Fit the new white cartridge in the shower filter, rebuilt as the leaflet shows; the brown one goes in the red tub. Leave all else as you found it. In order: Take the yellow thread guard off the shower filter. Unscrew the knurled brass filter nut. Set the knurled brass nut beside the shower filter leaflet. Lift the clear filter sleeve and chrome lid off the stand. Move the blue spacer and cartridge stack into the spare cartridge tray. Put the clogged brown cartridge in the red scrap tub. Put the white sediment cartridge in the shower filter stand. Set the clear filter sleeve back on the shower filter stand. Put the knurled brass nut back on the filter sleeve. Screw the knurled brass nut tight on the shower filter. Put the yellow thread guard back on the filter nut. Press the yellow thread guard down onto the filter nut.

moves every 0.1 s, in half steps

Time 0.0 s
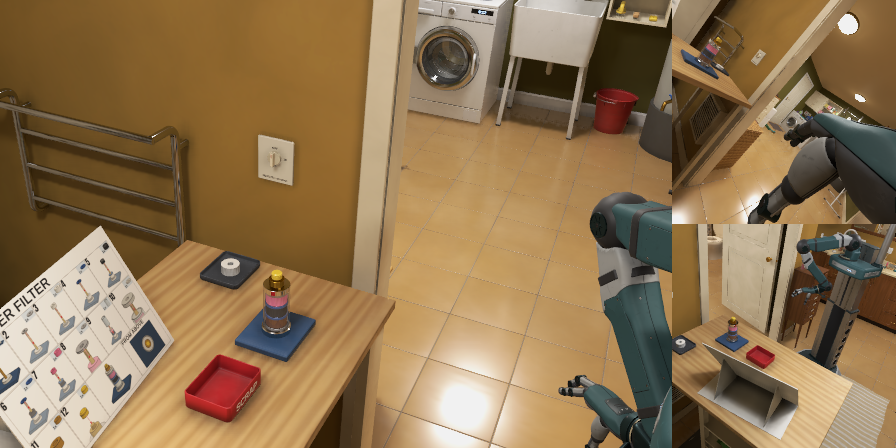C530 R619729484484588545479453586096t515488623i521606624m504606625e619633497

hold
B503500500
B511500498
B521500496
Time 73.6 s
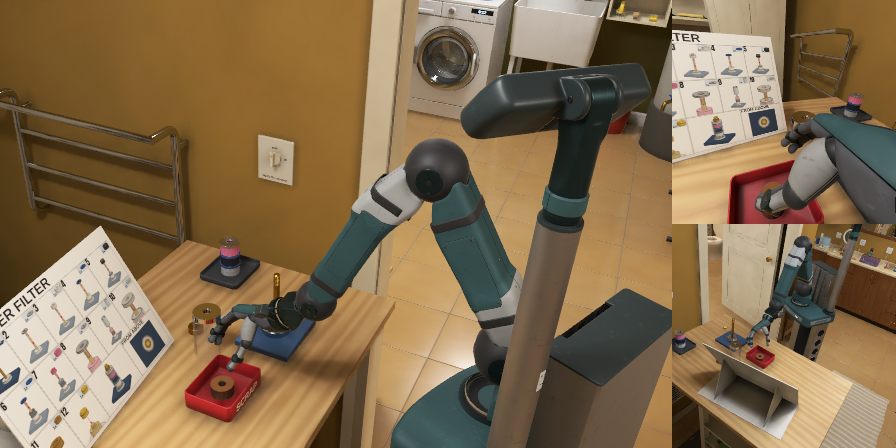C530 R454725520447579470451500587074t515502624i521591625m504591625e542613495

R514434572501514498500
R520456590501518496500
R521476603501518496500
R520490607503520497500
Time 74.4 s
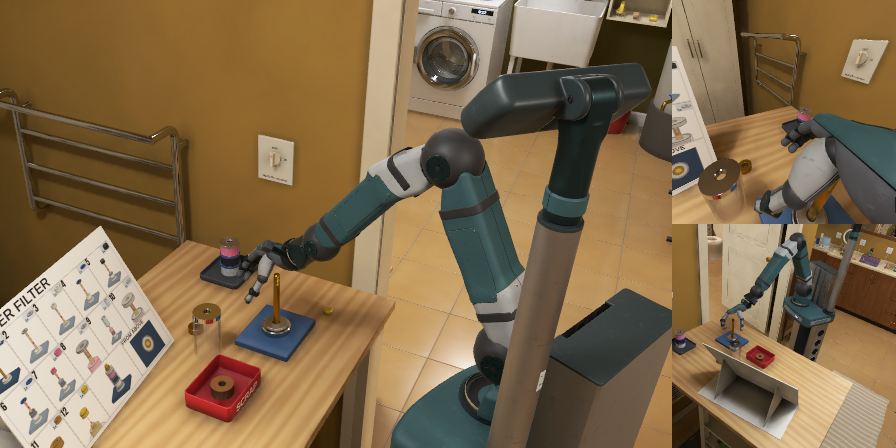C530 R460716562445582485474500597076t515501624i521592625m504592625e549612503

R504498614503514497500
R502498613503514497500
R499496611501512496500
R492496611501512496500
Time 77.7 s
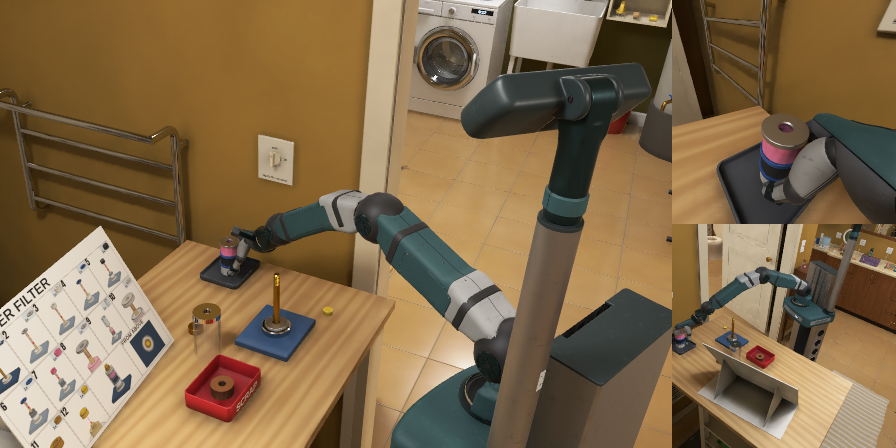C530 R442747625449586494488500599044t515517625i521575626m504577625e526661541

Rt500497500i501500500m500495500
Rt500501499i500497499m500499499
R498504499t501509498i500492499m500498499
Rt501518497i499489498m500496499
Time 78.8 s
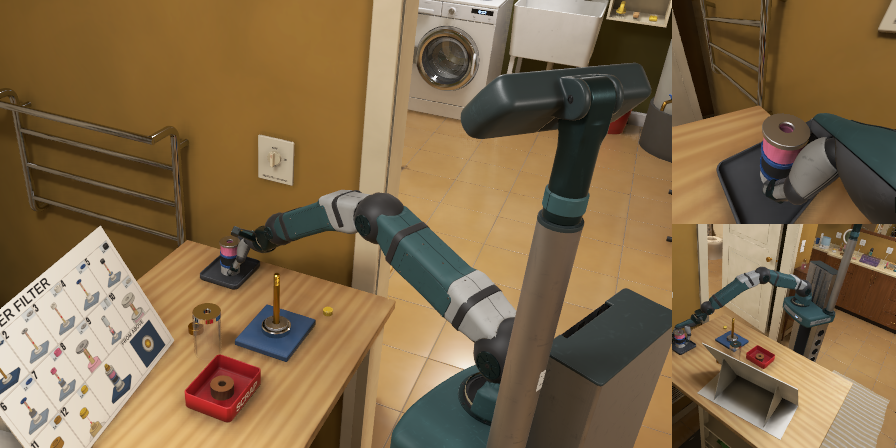C530 R442747625449586494488500599040t515518624i522574625m504574625e526662541

R501458496
R509434484
R518422471t502517497i499489498m500495499
R527426455500498500500t502519496i499488498m500494498
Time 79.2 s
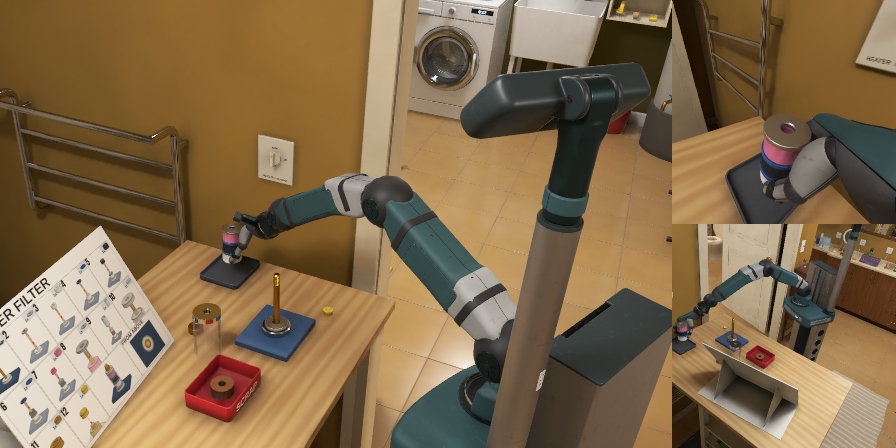C530 R445733620449586494488500599040t515518624i521573625m504573625e529651538

R532434442
R535442434500496500500
R538448431
R539452429498496499500
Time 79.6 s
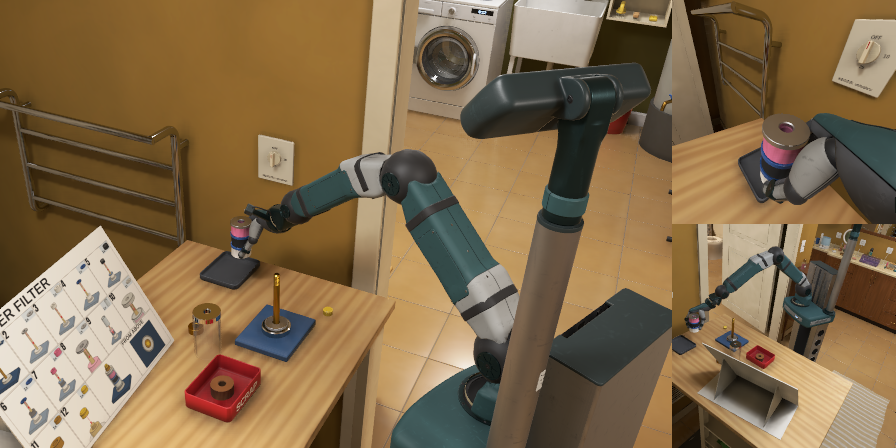C530 R453722607449585493486499599040t515518624i521574626m504573625e536633529

R540454428
R540458426499496497500
R540460426499496497500
R540460426498496499500
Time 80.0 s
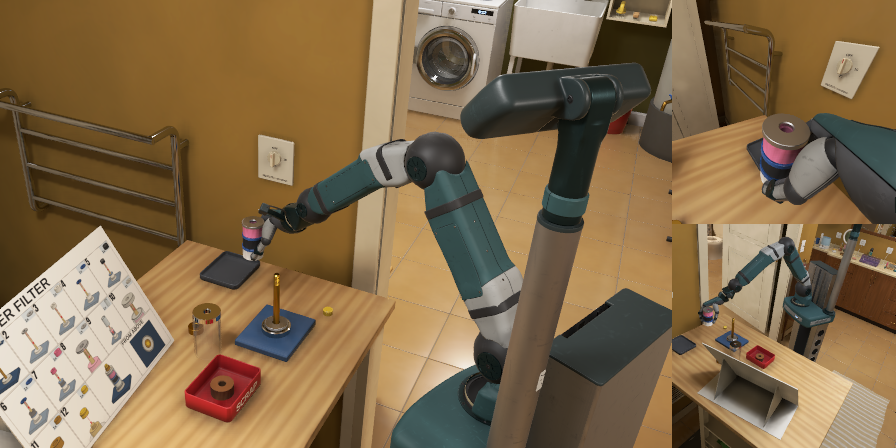C530 R462713591449586492484500599040t515518624i521574626m504573625e545620517

R540460426500496500500
R539460425500494500500
R539462425
R539464423498494499500
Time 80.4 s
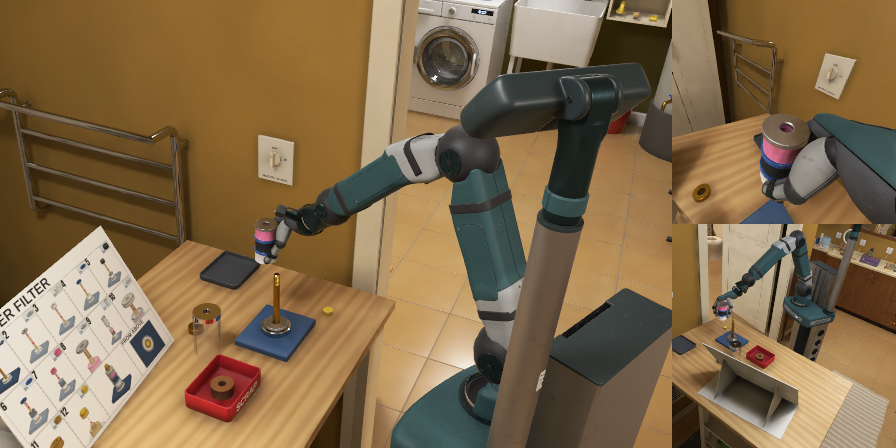C530 R471705576449585491481499598040t515518624i521574626m504573625e555610505

R540472426499494497500
R532490442
R518508460498496499500
R506512479
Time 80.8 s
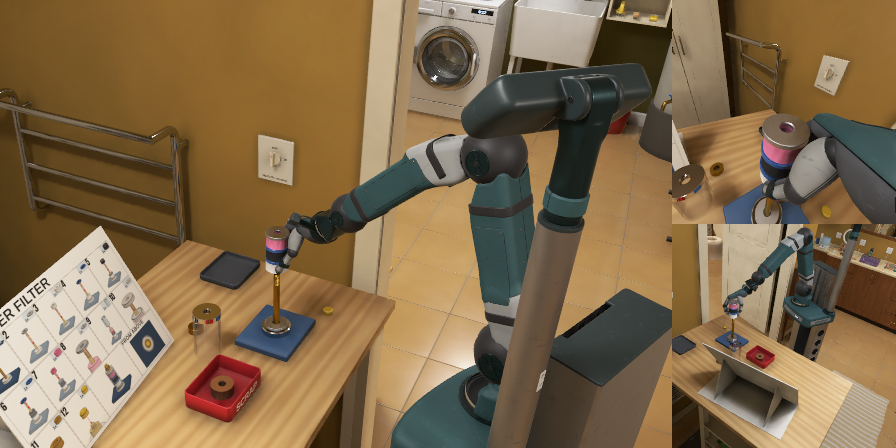C530 R477704565450586489478500597040t515518624i521574626m504573625e563606496

hold
hold
hold
R500508500
R500516500
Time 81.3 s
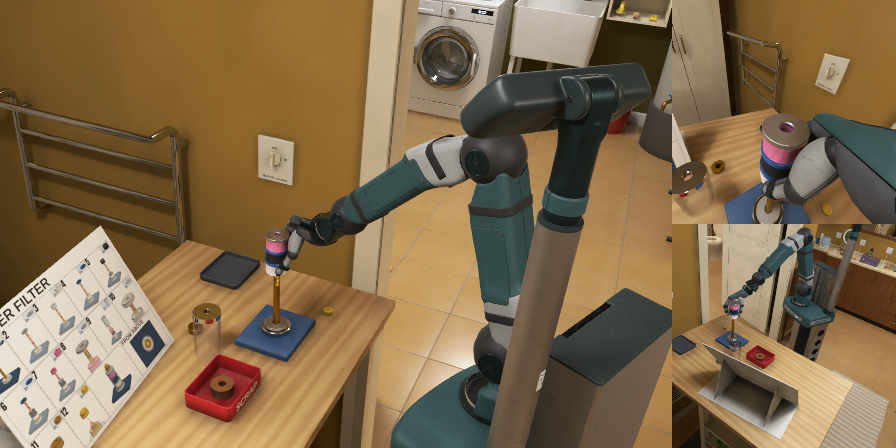C530 R477704564450586489478500597040t515518624i521574626m504573625e563606496

R500518500
R500518500
R500518500
R502520501
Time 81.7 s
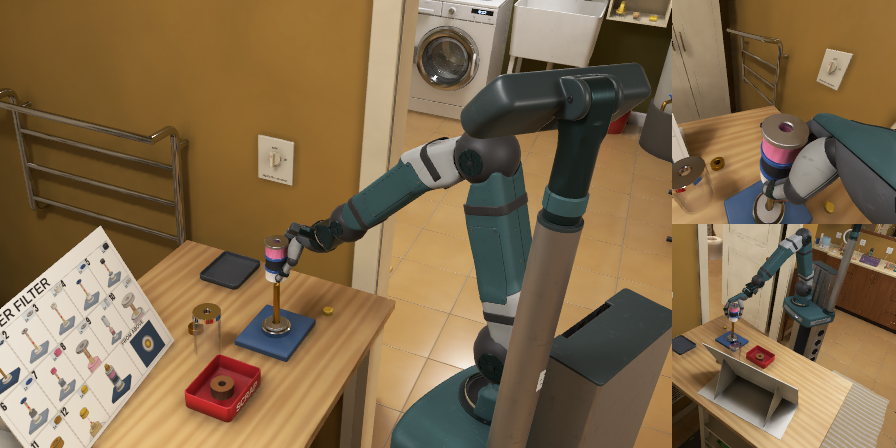C530 R476709564450586489478500597040t515518624i521574626m504573625e561607498

R502522501
R500522500
R500520500
R500520500
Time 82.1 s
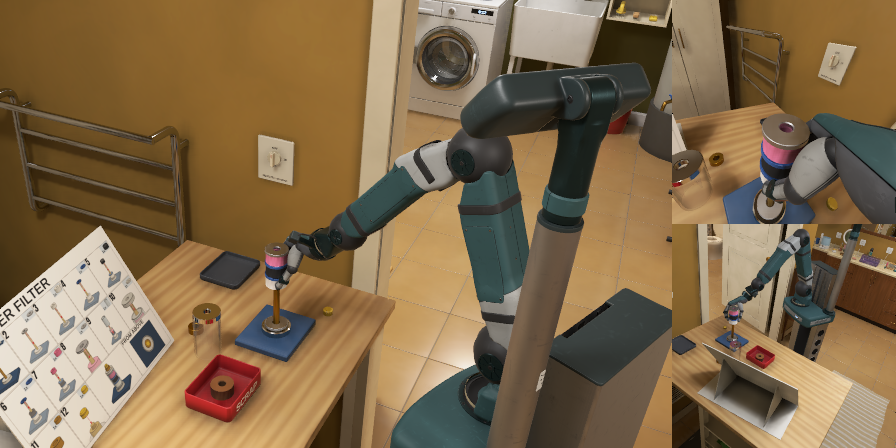C530 R476713564450586489478500597040t515518624i521574626m504573625e558608500

R502526501
R500532500
R500534500
R500534500
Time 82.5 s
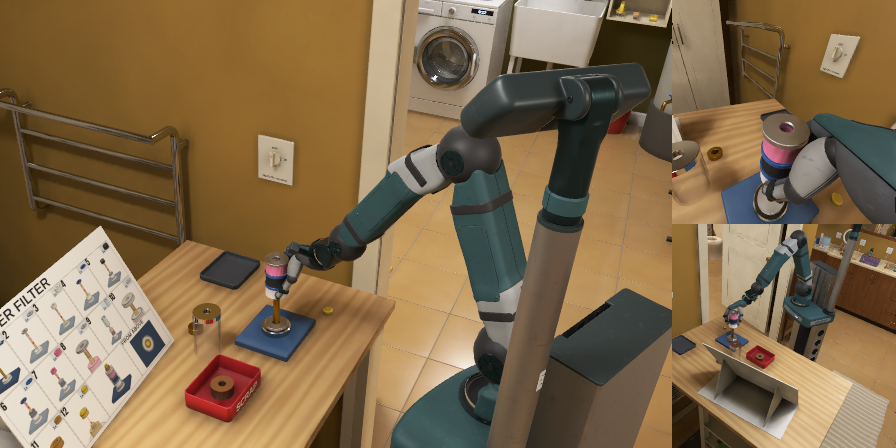C530 R476720564450586488478500597040t515518624i521573626m504573625e555610504

R502532501t503519496i499487497
R502528501
R500518500
hold
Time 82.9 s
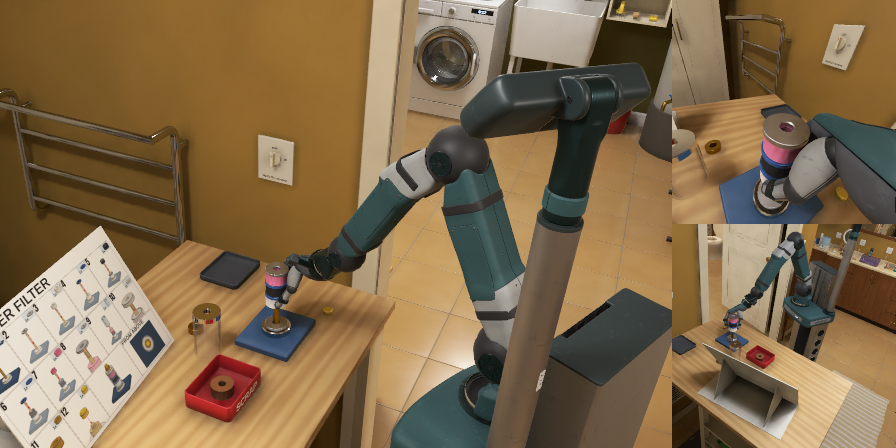C530 R477726564450586488478500597040t516518625i521573625m504573625e551612507

hold
hold
R500510500
R502520501
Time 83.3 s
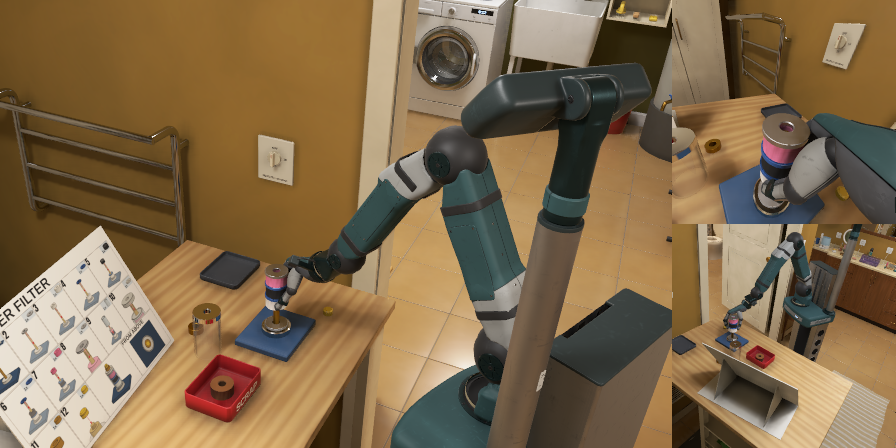C530 R477727564450586489478500597040t516518625i520573625m504573625e551613507

R500532500
R500538500
R500540500
R500536500
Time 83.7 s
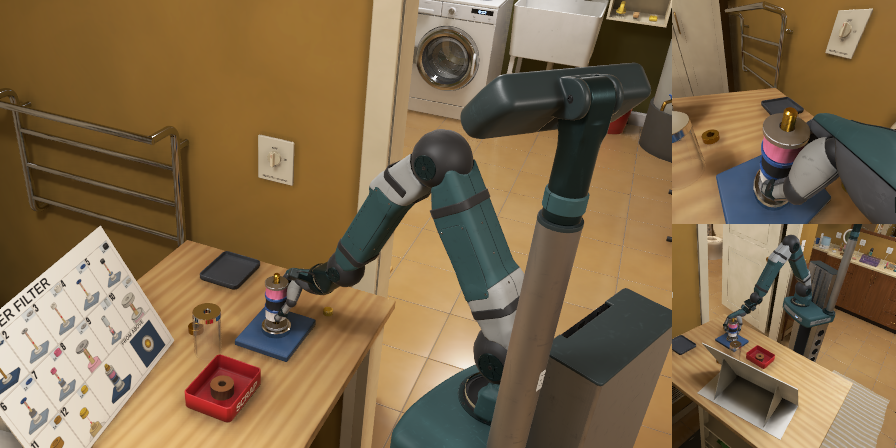C530 R476735564450586488478500597040t516518625i520573625m504573625e546616511

R500528500
R500520500
R502510501t501519496m501495499
hold
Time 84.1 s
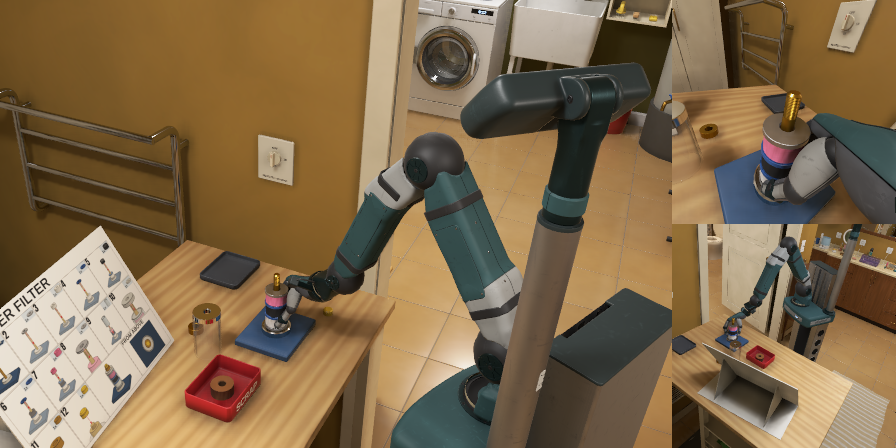C530 R477739564450586489478500597040t516518625i520573625m504573625e544618514

R500500500
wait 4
Rt500515497i500491498m500496499
Rt500505500i500497500m500499500
Rt500499500i500501500m500501500
Rt500497500i500503500m500503500
Rt500495500i500505500m500505500
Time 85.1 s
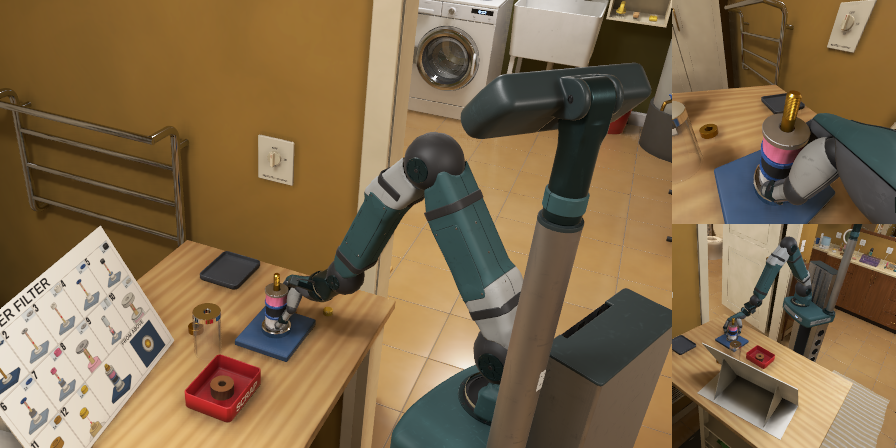C530 R477739564450586489478500597044t515516625i521575626m504575625e544618514

Rt500484500i500517500m500517500
Rt500479500i500523500m500523500
Ri500518500m500518500
Rt500492499i500508499
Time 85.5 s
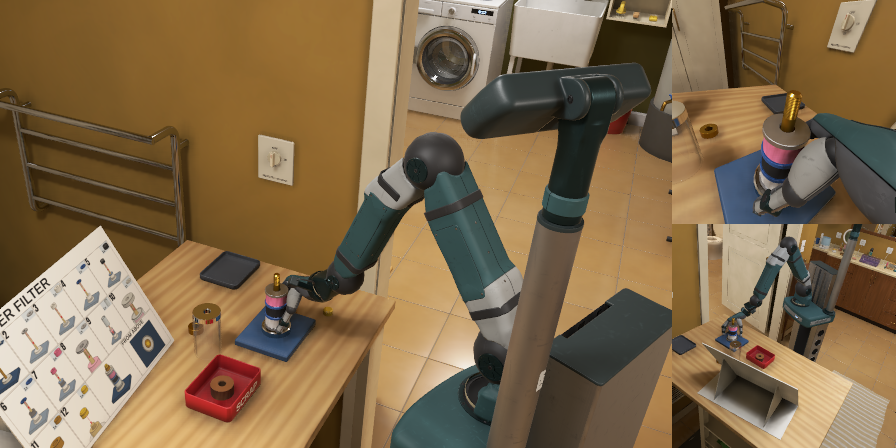C530 R476739564450586489478500597079t515500625i521594626m504593626e544618514

hold
R504500500
R522494504500504500500
R541484510500508500500
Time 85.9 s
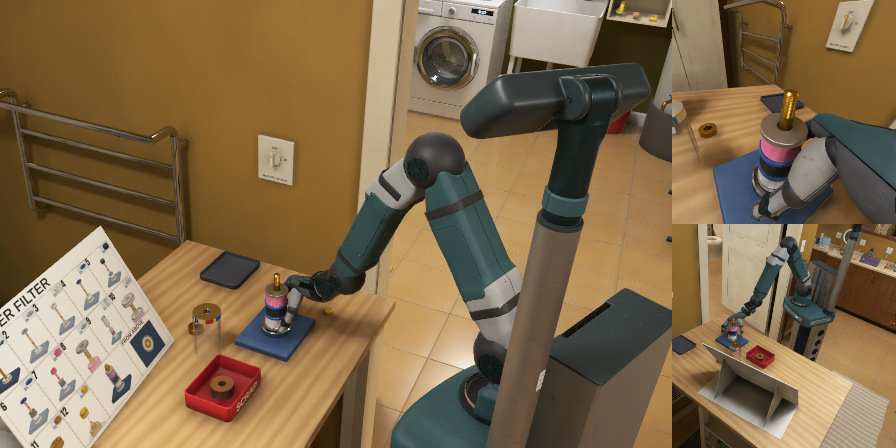C530 R478738564450586489479500598088t515496624i521598625m504598625e545618514

R553468513500510500500
R552452510500510500500
R523426503501500496500
R489406496504488491500
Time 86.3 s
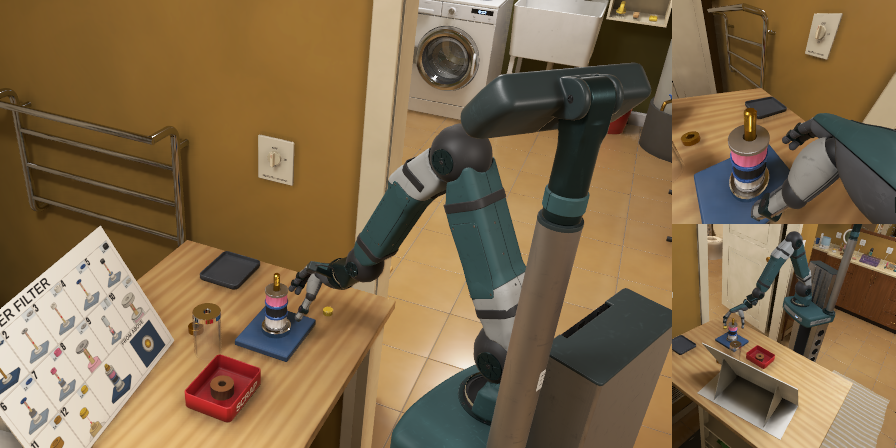C530 R487728566450586492483500599088t515495624i521598625m504598625e555611507

R460414486507478488500
R445434480509472484500
R438454477509468482500
R437468475509468482500
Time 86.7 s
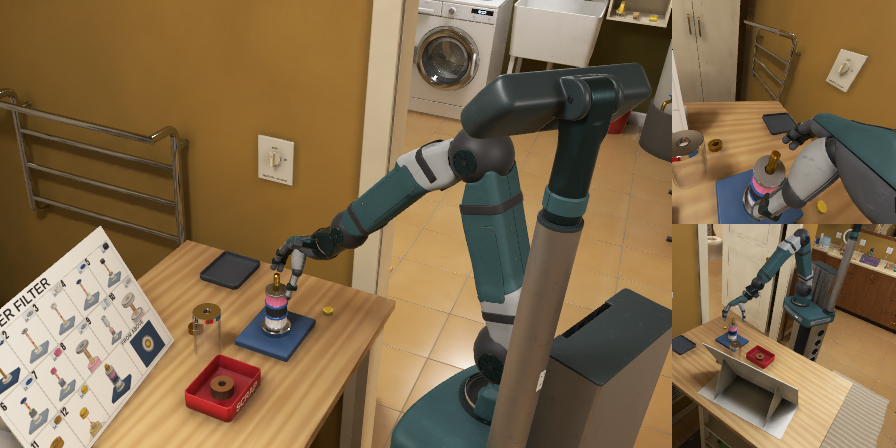C530 R478713563462592489465497593088t515495624i521598625m504598625e559608499

R437476475511466483500
R437482475510466485500
R436488472510468485500
R436490472510468485500
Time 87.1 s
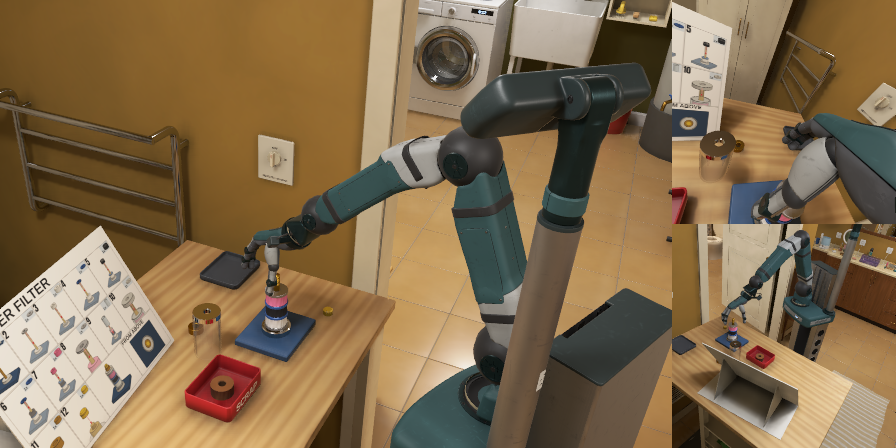C530 R465709558477597489442496582088t515495624i521598625m504598625e554609500

R438494473512468486500
R438496473512468487500
R436500470512468487500
R436506470512466486500
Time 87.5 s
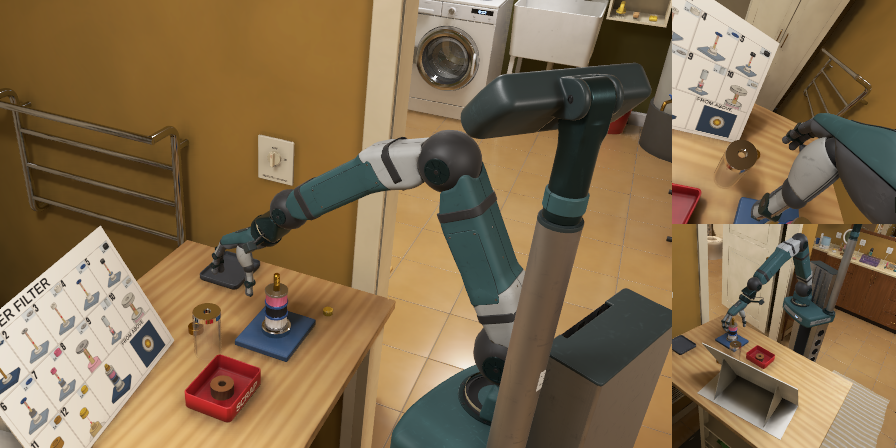C530 R452709553490599493424497565088t515495624i521598625m504598625e546612501

R438522473512466486500
R441536474511470489500
R456546480507480492500
R477546488503488497500
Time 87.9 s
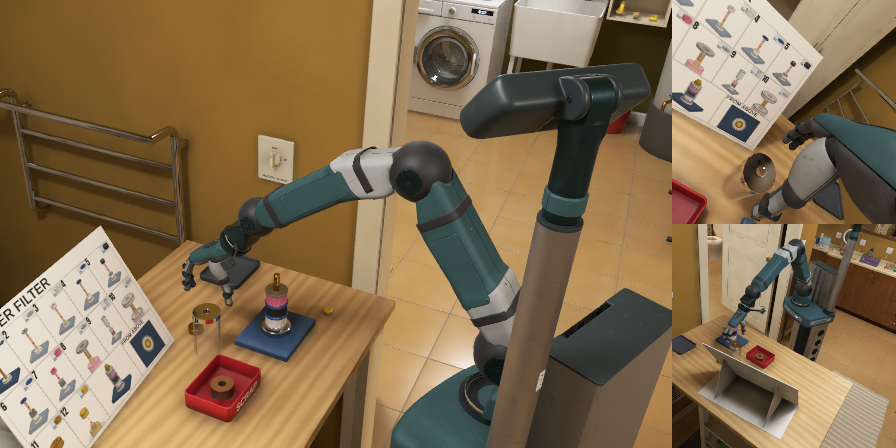C530 R441716548500600499412500547088t515495624i521598625m504598625e536618503

R492530493
hold
hold
R500500500500500500500
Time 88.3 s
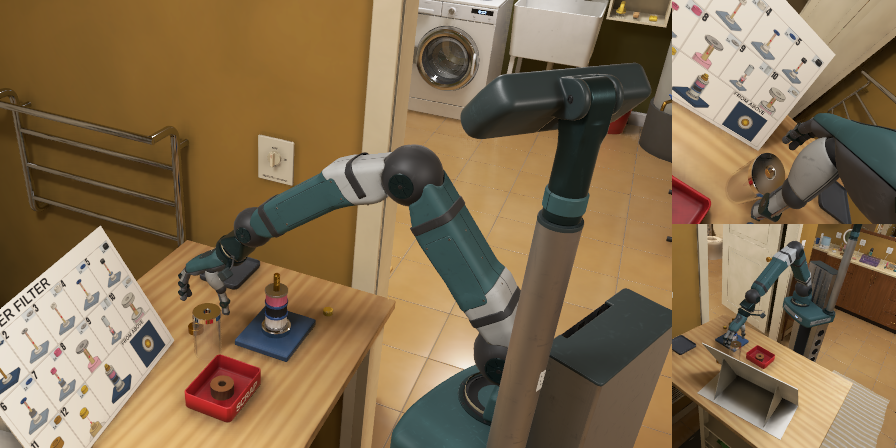C530 R440719547500600500411500545088t515495624i521598625m504598625e534620504

R499502502t500506500i500494500m500495500
R500512500
R502526501t500506500i500495500
R502538501t500504500i500496500m500495500
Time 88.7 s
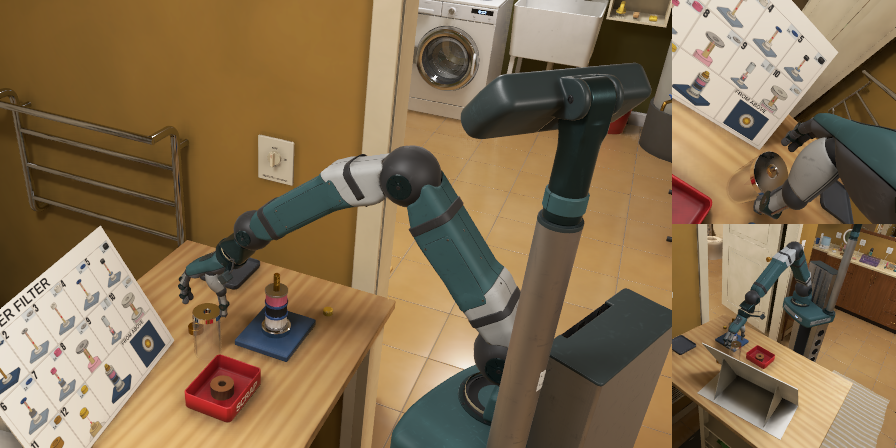C530 R440722547500600500411500545077t515501624i521593625m504593625e533621504

R499544502t500505501i500496501m500498500
R500538500t500502500i500498500m500497500
R500530500t500507500i500496500
R500516500t500499500i500501500m500500499
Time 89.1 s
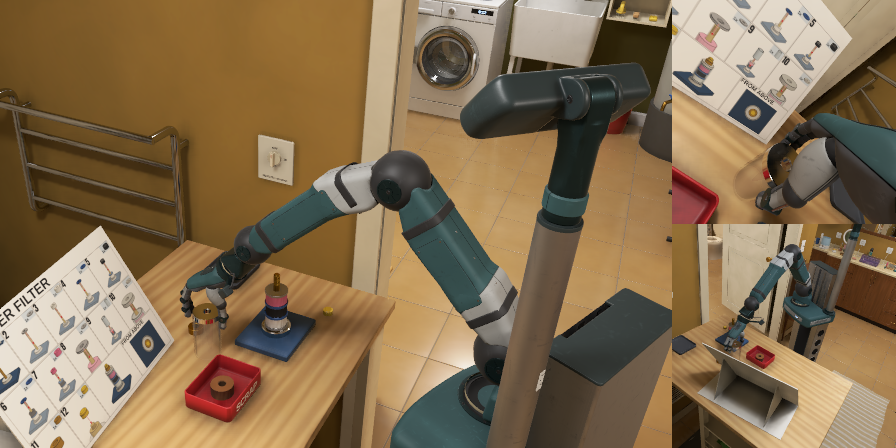C530 R440730547501600500411501545069t516506625i521589625m504590625e530624506

Ri500501500m500499500
hold
hold
Rt500504500i500495500m500494500
Rt500510500i500489500m500488500
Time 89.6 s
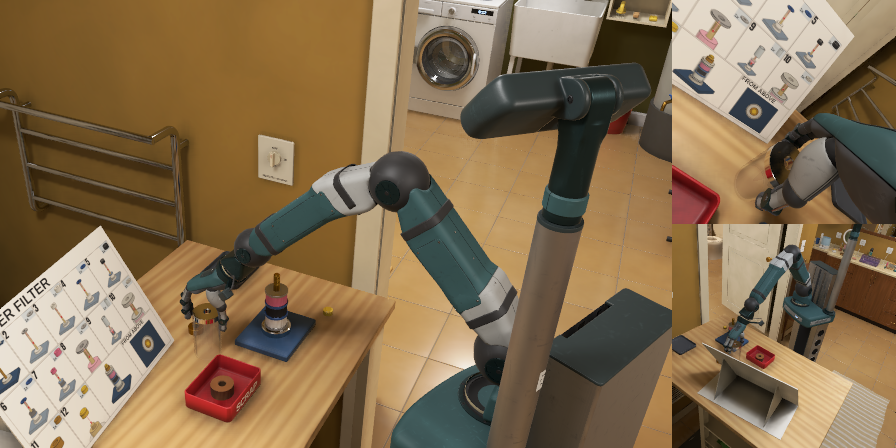C530 R440731547500600500411500545069t515505625i521589626m504588625e529624506

Ri500489500m500488500
Rt500509500i500490500m500495500
Rt500499500i500500499
Rt500506499i500497499m500498499
Rt500514499i500492499m500495499
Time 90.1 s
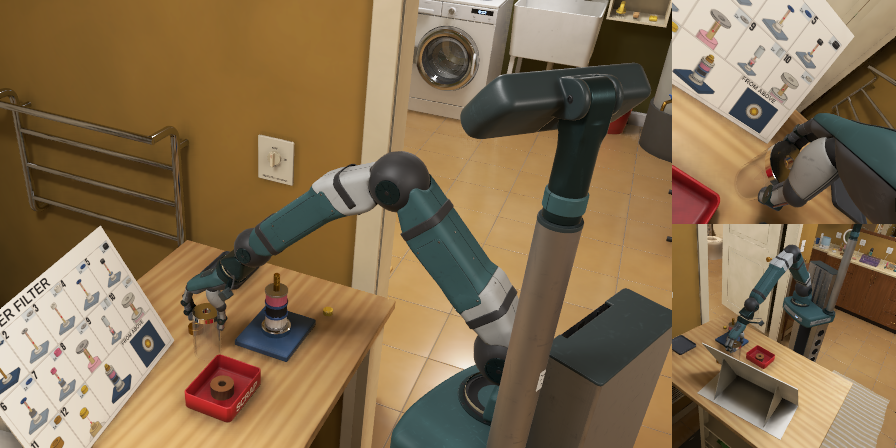C530 R440731547500600500411500545055t515510625i521580625m504580625e529624506

Rt501519498i500489499m500494499
hold
Rt501519497i499487498m500492498
hold
hold
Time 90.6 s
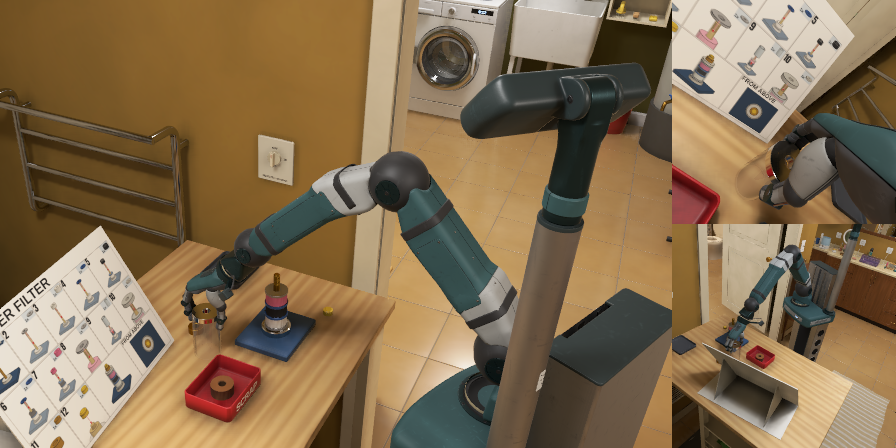C530 R440731547500600500411500545052t515512624i521579625m504579625e529624506

R502476501
R504448501
R513418505500502500500
R523400512500504500500
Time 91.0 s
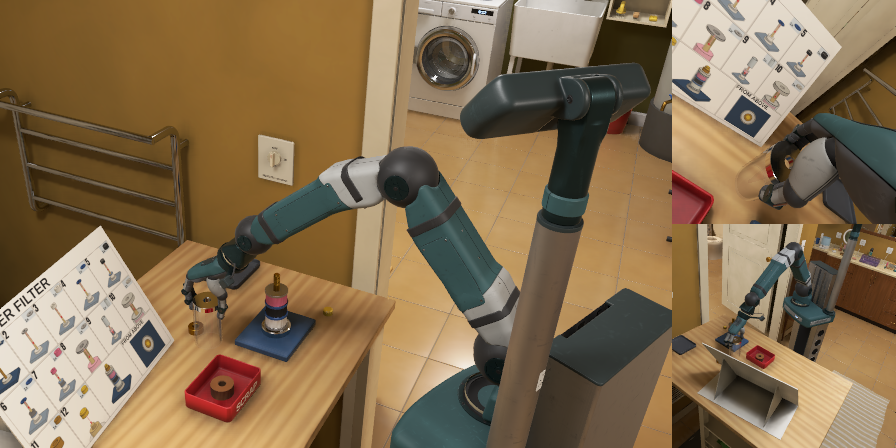C530 R441721548500600500411500546052t515512624i521579625m504579625e534620504

R538398519500506500500
R551402525500508500500
R560410528500510500500
R567414531500512500500
